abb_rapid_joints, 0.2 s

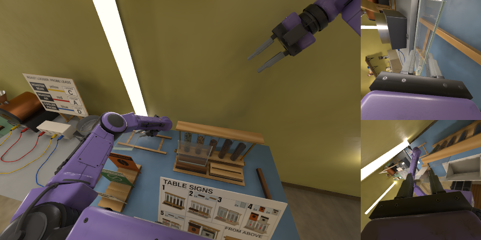R joints 129 26 70 47 111 120 11, 581 -147 1313, -1 60 -80, -38 -74 -55, 40. L joints 87 19 44 60 -64 -120 -88, 547 384 823, -16 86 -49, -1 -50 -87, 31. Torso joints 759. Base. Camera 128 16 1475, 67 14 -73, 20 -98 0
T_ROB_R: MoveAbsJ [129.1,26.3,70.1,46.9,110.7,120.0,10.7], vmax, fine, tool0;
T_ROB_R: g_MoveTo 40.4;
T_ROB_L: MoveAbsJ [86.5,19.5,44.3,60.2,-64.1,-120.2,-88.0], vmax, fine, tool0;
T_ROB_L: g_MoveTo 30.5;
Set_torso [759.5];
Set_base [0.0,0.0,0.0];

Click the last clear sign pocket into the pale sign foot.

T_ROB_R: MoveAbsJ [129.1,26.4,70.1,47.0,110.7,120.0,10.7], vmax, fine, tool0;
T_ROB_L: MoveAbsJ [90.3,21.6,43.4,64.3,-62.5,-121.8,-87.3], vmax, fine, tool0;
T_ROB_L: g_MoveTo 30.4;
Set_base [0.1,0.0,0.0];
